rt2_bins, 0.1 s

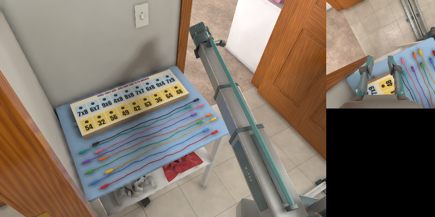R 324 -784 180, -36 -11 -93, -28 96 0, 38. Base. Camera 378 222 1030, 11 -62 -78, -98 -20 2

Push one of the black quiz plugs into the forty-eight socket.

0 135 140 122 124 139 137 195 128 128 128
